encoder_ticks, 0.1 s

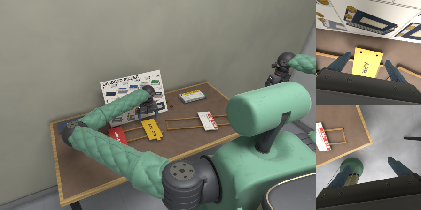R joints 3 109 1 123 108 -83 31, 550 -527 288, 0 0 -100, 0 -100 0, 110. L joints 79 43 -87 102 81 -87 64, 779 179 48, 0 0 -100, 9 -100 0, 102. Torso joints 579. Base. Camera -267 434 996, 75 -23 -61, -28 -96 2
2083,3285,2064,3444,3277,1098,2406,110,2949,2543,1057,3210,2972,1059,2771,102,579,0,0,2048

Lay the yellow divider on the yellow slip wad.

2083,3285,2064,3444,3277,1098,2406,110,2944,2542,1055,3208,2968,1063,2771,102,578,0,0,2048
